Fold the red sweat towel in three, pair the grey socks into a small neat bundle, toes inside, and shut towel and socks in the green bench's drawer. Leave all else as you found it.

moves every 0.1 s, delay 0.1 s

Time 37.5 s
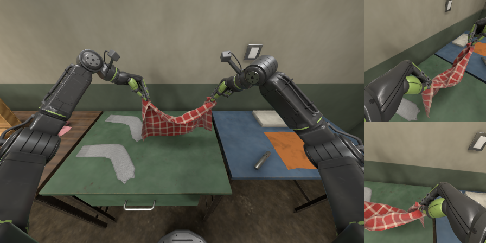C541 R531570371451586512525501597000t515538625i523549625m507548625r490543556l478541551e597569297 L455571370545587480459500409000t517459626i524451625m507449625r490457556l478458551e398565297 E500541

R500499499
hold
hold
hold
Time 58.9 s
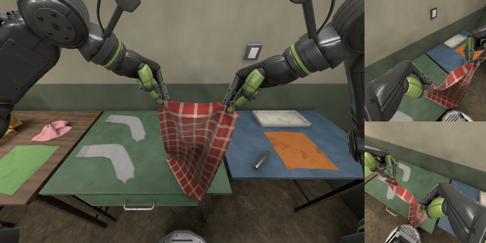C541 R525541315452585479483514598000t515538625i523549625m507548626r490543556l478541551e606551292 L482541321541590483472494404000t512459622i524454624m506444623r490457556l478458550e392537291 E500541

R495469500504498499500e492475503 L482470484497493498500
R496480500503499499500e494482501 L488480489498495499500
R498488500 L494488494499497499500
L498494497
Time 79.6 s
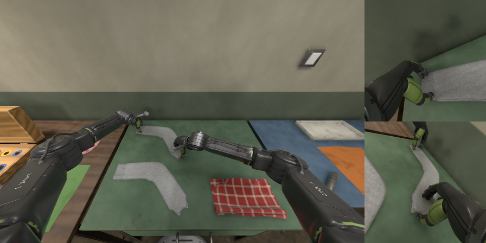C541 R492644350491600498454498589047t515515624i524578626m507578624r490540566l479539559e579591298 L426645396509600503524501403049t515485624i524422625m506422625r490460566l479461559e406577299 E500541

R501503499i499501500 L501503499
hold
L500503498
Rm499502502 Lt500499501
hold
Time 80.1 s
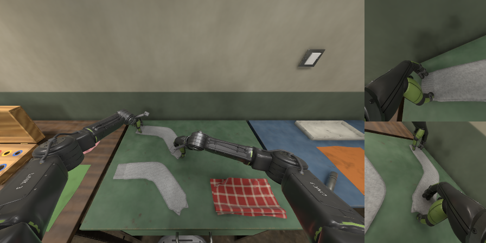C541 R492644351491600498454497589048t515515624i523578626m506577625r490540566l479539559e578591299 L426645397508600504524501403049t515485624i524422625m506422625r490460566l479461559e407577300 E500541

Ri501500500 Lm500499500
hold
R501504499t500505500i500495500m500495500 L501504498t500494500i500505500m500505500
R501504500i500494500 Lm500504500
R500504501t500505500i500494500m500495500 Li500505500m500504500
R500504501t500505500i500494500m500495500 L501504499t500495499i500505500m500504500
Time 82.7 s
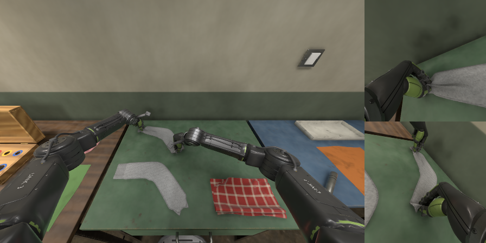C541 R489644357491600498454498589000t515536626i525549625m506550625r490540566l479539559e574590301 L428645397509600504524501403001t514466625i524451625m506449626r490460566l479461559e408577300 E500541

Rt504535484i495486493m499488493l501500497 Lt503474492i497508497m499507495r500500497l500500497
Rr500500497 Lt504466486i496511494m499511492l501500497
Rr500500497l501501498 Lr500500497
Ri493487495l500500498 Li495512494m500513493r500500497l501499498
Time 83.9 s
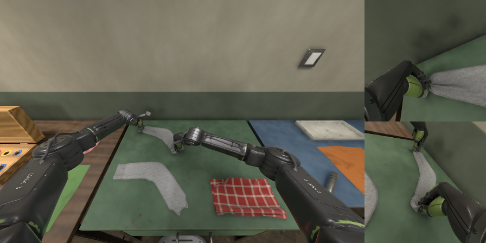C541 R489643356491600497455499589000t515540625i527549625m505550624r490541557l478541552e574590300 L428644396508600503524501403000t515463625i524452625m507450625r490459557l479459552e407576299 E500541

R499477501t502521492i496492497 L504477497t502481493i497507497m498508496r500499499
R500484501 L504483498t503482493r499499499
R500491500t502521493 L502491499499500500500r499499499
Lt502482494r499498499
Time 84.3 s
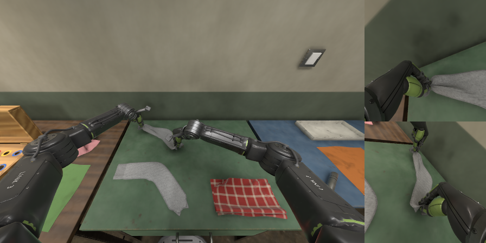C541 R489634357492600496455500589000t515540625i525549625m507551625r490543556l478542551e573586303 L429636395508600502524501403000t514463625i523452625m505450625r490458556l478458551e405573299 E500541

Rt502520493m499493497
Lm500507497r500499500
L501498498
hold
hold
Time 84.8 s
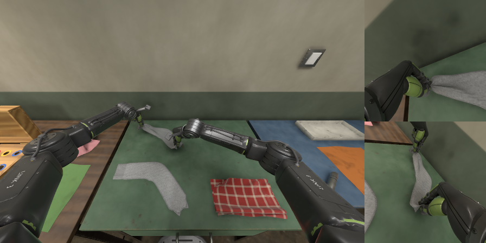C541 R489633357492600496455500589000t515540626i526549625m507551625r490543556l478542551e573586303 L429635395508600501524500403000t514463625i523453625m505451625r490457556l478458551e405572299 E500541

R501493495 L500493493
R502485489 L499485487
R502474480500500499500e508488503 L498473477
R503466472500499499500 L498466468e469483482
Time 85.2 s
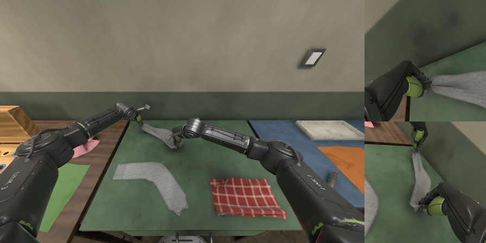C541 R489631355492600496455500589000t515540626i526549625m507551625r490543556l478542551e574585302 L429633393508600502524500403000t514463625i523453625m505451625r490457556l478458551e401571297 E500541

R506467466500498500500 L499468460500499499500
R511475462499496500500 L502475455500497499500
R518488458499494500500 L506487450500494500500
R523497456499492500500 L508498446500492500500
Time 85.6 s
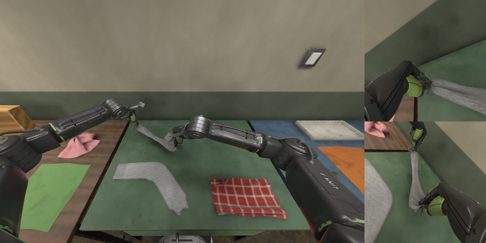C541 R492618342493600496453500588000t515540626i526549625m507551625r490543556l478542551e581580303 L429620378508600503526501403000t514463625i523453625m505451625r490457556l478458551e388565288 E500541

R525504454499492500500 L509505444499492500500e482501479
R522508455500492500500 L507509445499492500500e485501481
R513515459500494500500 L502515451499494500500e487505481
R504521463499496500500 L497522458499496500500e487507480
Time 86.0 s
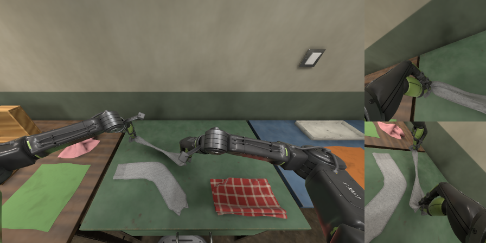C541 R501619323493600496443500582000t515540626i526549625m507551625r490543556l478542551e594581295 L431620355508600505537501407000t514463625i523453625m505451625r490457556l478458551e379565279 E500541

R495525467 L492527464e488505480
R489526470 L488528469e488506478
R487523471 L487524471e488505477
R487520471 L487520471e489503477
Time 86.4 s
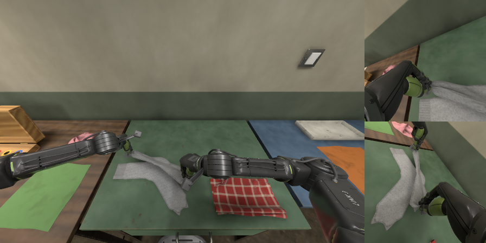C541 R500629309493600495440500580000t515540626i526549625m507551625r490543556l478542551e595589291 L428631340507600504540501408000t514463625i523453625m505451625r490457556l478458551e374568269 E500541

R488517472 L488516472e490500478
R489513475 L489514475e491499480
R492510481 L493510481e494497487
R495506487 L496506487e496500490
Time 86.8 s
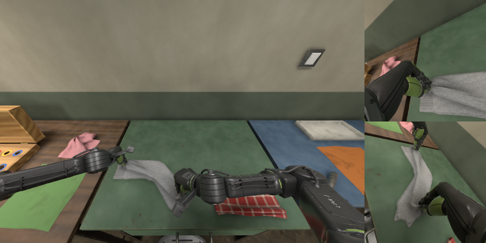C541 R494637298493600495440500580000t515540626i526549625m507551625r490543556l478542551e589597289 L423639329508600504540501408000t514463625i523453625m505451625r490457556l478458551e370568260 E500541

R499502494 L498501494e498499495
R501501497500499500500
R501500499
hold
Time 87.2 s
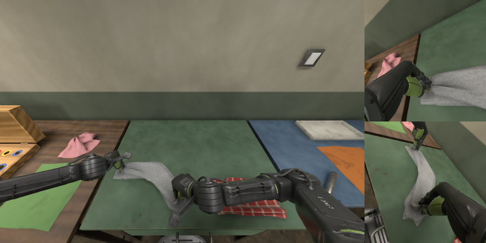C541 R493639295493600494440500580000t515540626i526549625m507551625r490543556l478542551e588600288 L422641325508600504540501408000t514463625i523453625m505451625r490457556l478458551e369568258 E500541

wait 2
R501499500 L501500500
hold
R502499500
hold
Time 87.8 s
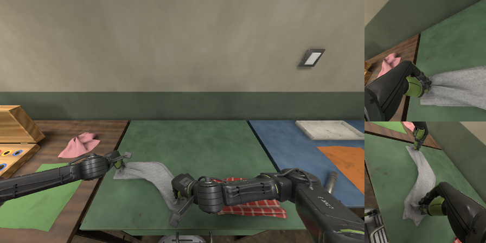C541 R493639295493600494440500580000t515540626i526549625m507551625r490543556l478542551e588600288 L422641326508600504540501408000t514463625i523453625m505451625r490457556l478458551e369568258 E500541

R501499499
hold
R499497500
R496492502499500499500
R491484505498500497500
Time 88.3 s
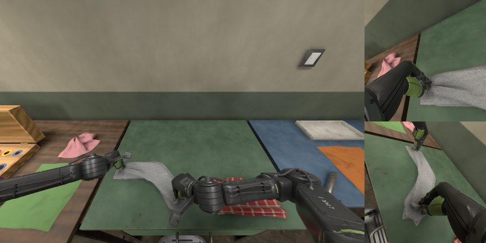C541 R493639295493600494440500580000t515540626i526549625m507551625r490543556l478542551e587600289 L422641325508600504540501408000t514463625i523453625m505451625r490457556l478458551e369568258 E500541

R485475509496501495500
R479471514495501494500e464481529
R475471518494500493500
R471477523492500491500
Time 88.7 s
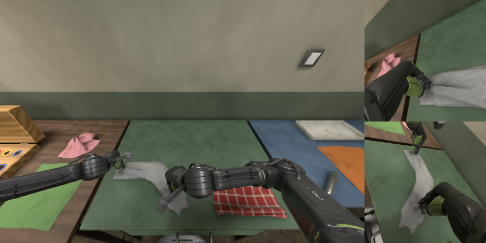C541 R487630299500599489441509580000t515540626i526549625m507551625r490543556l478542551e576595297 L422641326507600504540501408000t514463625i523453625m505451625r490457556l478458551e369568258 E500541

R469486526491500490500
R469497526491500489500
R471508525490500489500
R476518522490500489500
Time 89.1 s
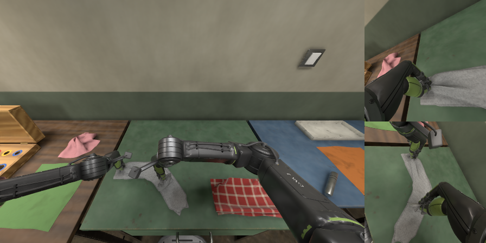C541 R474624309514596476443528578000t515540626i526550625m507551625r490543556l478542551e557587306 L422641325507600504540501408000t514463625i523453625m505451625r490457556l478458551e369568258 E500541

R482525517491500490500e464490502
R487525513493500491500e470485503
R489521511495500494500e474485502
R491516509497500496500e480492499
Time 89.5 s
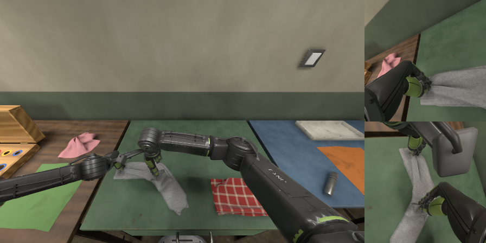C541 R466633316530588463449547572000t515540626i526550626m507552625r490543556l478542551e541582307 L422641325507600504540501408000t514463625i523453625m505451625r490457556l478458551e369568258 E500541

R494509507e485495499
R497504503e492499499
R500500501500501500500
R501500499
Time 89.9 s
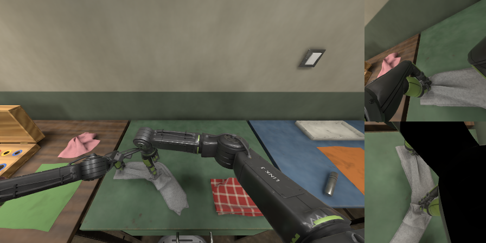C541 R463638319533586461451551570000t515540626i526550626m507552625r490543556l478542551e535580307 L422641325508600504540501408000t514463625i523453625m505451625r490457556l478458551e369568258 E500541

hold
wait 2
Rt501518494i496492497m499493497
Rt501508497i498500500m500501499r500499502l500499501
Rt500490499i501515501m500516500r500499504l501499503
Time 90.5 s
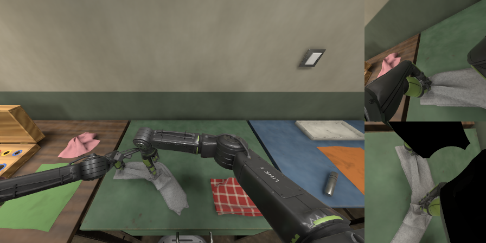C541 R463638319533585460452552571000t515540626i525550626m506552625r490543556l478542551e535580306 L422641325508600504540501408000t514463625i523453625m505451625r490457556l478458551e369568258 E500541

Rt500476499i501525500m500524500r500498508l501498507
Rt500474499i500524499m500521500l500499504
Rt500483499i499516498m500513500
Ri498507499r500500502l500500502
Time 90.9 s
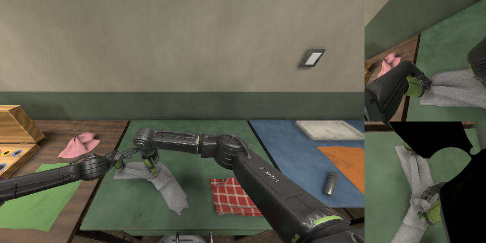C541 R463638319533585460452552571041t515518624i525574626m506575625r490540564l478540556e535580306 L422641325507600504540501408000t514463625i523453625m505451625r490457556l478458551e369568258 E500541

Ri499502500r500500502
hold
Rl501500501
hold
hold
Rl500500501
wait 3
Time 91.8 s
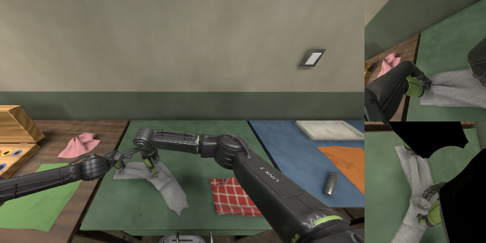C541 R463638319533585460452552571049t515515624i524578625m507578625r490540566l479540560e535580306 L422641325508600504540501408000t514463625i523453625m505451625r490457556l478458551e369568258 E500541

R501498499500500501500
R498494501501500503500
R495488502503500505500
R493479504505500509500
R493472504507500513500e515488507
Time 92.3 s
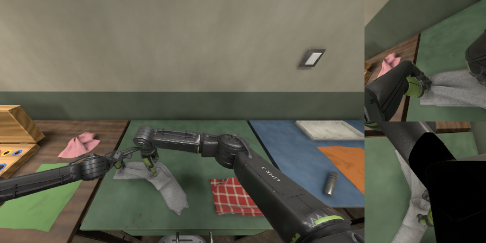C541 R461636320530587461450549572049t515515624i524578625m507578625r490540566l479540560e536579307 L422641325508600504540501408000t514463625i523453625m505451625r490457556l478458551e369568258 E500541

R500472499508499514500
R510477490507498514500
R523487478505496513500
R533497469504494511500
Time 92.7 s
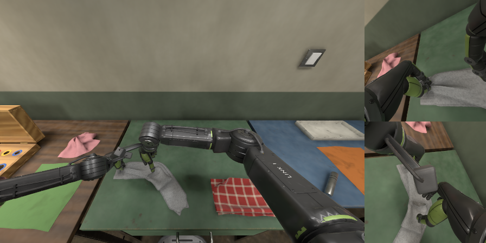C541 R460626320512595472441530575049t515515624i524578625m507578625r490540566l479540560e547576309 L422641325508600504540501408000t514463625i523453625m505451625r490457556l478458551e369568258 E500541

R539504465504494509500
R542507462503493508500
R543508461503493509500e556513480
R542507462503493509500e555510476 L501499499
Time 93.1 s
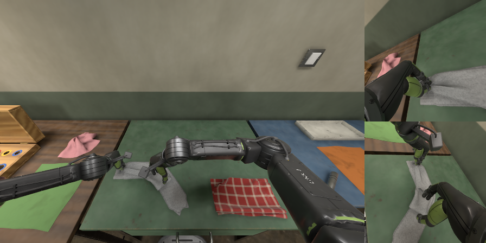C541 R475626306500598478431516571049t515515624i524578625m507579625r490540566l479540560e569583306 L422641325508600504540501408000t514463625i523453625m505451625r490457556l478458551e369568258 E500541

R540506463503493508500e552508472
R537506466503493507500
R528505475502495506500
R518503484501497504500
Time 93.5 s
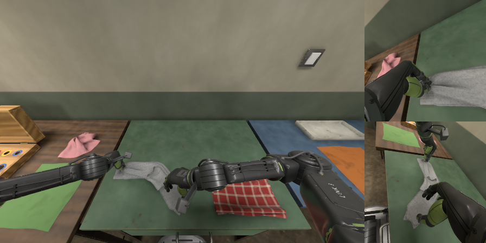C541 R492630292490598483423503564049t515515624i524578625m507579625r490540566l479540560e592587294 L422641325508600504540501408000t514463625i523453625m505451625r490457556l478458551e369568258 E500541

R508501492
hold
hold
hold
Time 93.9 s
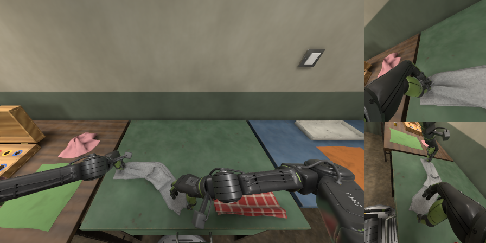C541 R496631288487598484421500562049t515515624i524578625m507578625r490540566l479540560e599587289 L422641326507600504540501408000t514463625i523453625m505451625r490457556l478458551e369568258 E500541

R500506499
R499514500501500500500
R499521500501500501500
R499524500
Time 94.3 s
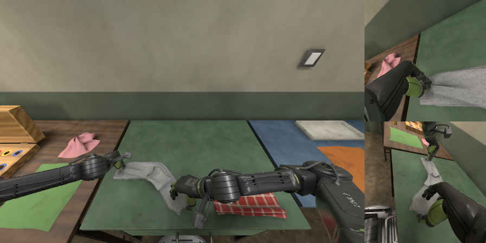C541 R496634288487598484421500562049t515515624i524578625m507579625r490540566l479540560e598589288 L422641325507600504540501408000t514463625i523453625m505451625r490457556l478458551e369568258 E500541

R499520500
R500513499
R501505499
R501501499
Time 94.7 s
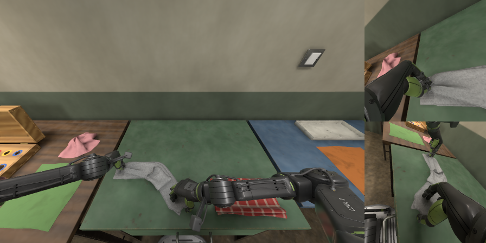C541 R495642288486598484421499561049t515515624i524578625m507579625r490540566l479540560e598594285 L422641325507600504540501408000t514463625i523453625m505451625r490457556l478458551e369568258 E500541

hold
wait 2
R501500499
R501502499
R501503499
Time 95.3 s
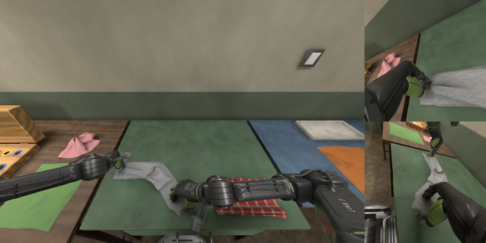C541 R495643288486598484421499562049t515515624i524578625m507578625r490540566l479540560e598594285 L422641325507600504540501408000t514463625i523453625m505451625r490457556l478458551e369568258 E500541

R501503499
R501503499
hold
hold
Rm499501502
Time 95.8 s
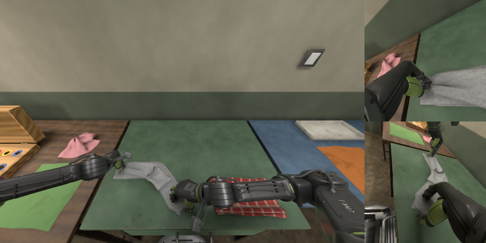C541 R495644289485598485421498561048t515515624i524578625m506577625r490540566l479540560e598594285 L422641326507600504540501408000t514463625i523453625m505451625r490457556l478458551e369568258 E500541

hold
R502503499m499502502
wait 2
R501503500t500505501i500495500m500496501
R501503501
R500503502t500505500i500495500m500495500
Rt500505500i500495500m500495500
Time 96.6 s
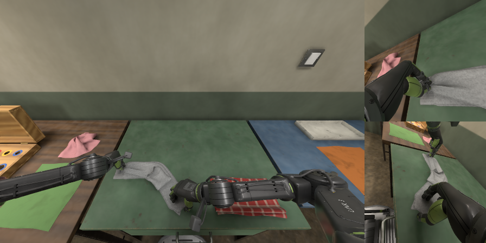C541 R494643289485598485421497561040t515519625i524574625m507574625r490540566l479540560e598594285 L422641326508600504540501408000t514463625i523452625m505451625r490457556l478458551e369568258 E500541

R501503501500501499500t500505500i500495500m500496500
R501503502t500504500i500495500m500496501
R500503502t500505500i500495500m499496501
R501503502t500505500i500495500m499497501
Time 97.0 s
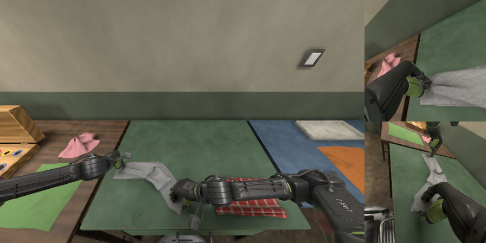C541 R493644290485598486421497562029t515524625i524568625m507569624r490540566l479540560e597595285 L422641326508600504540501408000t514463625i523452625m505451625r490457556l478458551e369568258 E500541

R501503502t500505500i500495500m499497501
R501503502t500505500i500495500m500497501
R501502502t500505500i500495500m500497501
R501502502t500505500i500494500m500497501
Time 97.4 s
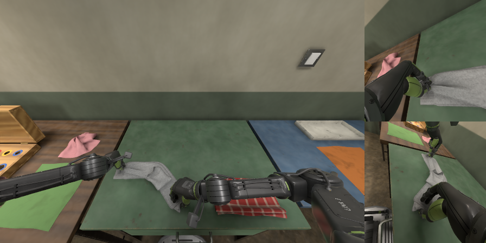C541 R493644291485598485421497562017t515530625i524561626m506563624r490540566l479540560e597595286 L422641326508600504540501408000t514463625i523452625m505451625r490457556l478458551e369568258 E500541

R500503502t500505500i500494500m500497501
R500503502t500505500i500494500m500497501
R501502502t500505500i500494500m500498502
R501502502t500506500i500494500m500498502
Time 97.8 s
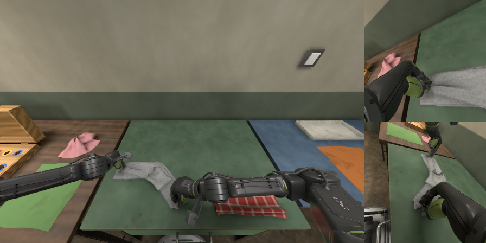C541 R492644292485598485421498562005t515536625i524554626m507558624r490540566l479540560e596595287 L422641326508600504540501408000t514463625i523452625m505451625r490457556l478458551e369568258 E500541

R501503502t500506500i499493499m500497502
R501503502t500507499m500497501
Rt500508499m500497501
Rm500496501
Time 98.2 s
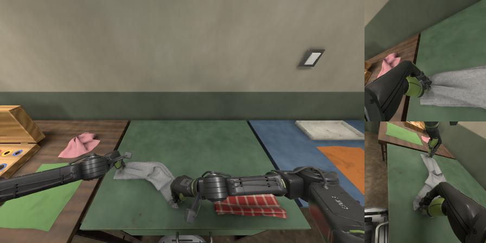C541 R491644293485598485421498562000t515539625i524548625m507553624r490540566l479540560e595595287 L422641326508600504540501408000t514463625i523452625m505451625r490457556l478458551e369568258 E500541

Rt501509497m500499500
Rt502520492i498493497m499494497r500500497l500500498
R503504500t503530486i496488495m498489494
Rt504532484i495487494m498487493r500500497l501500497
